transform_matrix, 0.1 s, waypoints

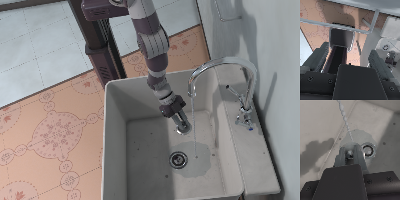R 206 -493 775, 38 -52 -77, -82 -58 -1, 19. L 407 -76 1139, 0 0 -100, 0 -100 0, 94. Camera 190 -1121 1871, -9 58 -81, 99 -6 -15
right matrix: 0.437 -0.817 0.375 0.206 -0.630 -0.576 -0.520 -0.493 0.641 -0.009 -0.767 0.775; gripper: 0.019
left matrix: 1.000 0.001 -0.002 0.407 0.001 -1.000 0.001 -0.076 -0.002 -0.001 -1.000 1.139; gripper: 0.094

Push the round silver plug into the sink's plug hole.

right matrix: 0.387 -0.864 0.321 0.184 -0.668 -0.503 -0.549 -0.514 0.636 -0.002 -0.772 0.731; gripper: 0.000
left matrix: 1.000 0.001 -0.001 0.407 0.001 -1.000 0.001 -0.075 -0.001 -0.001 -1.000 1.139
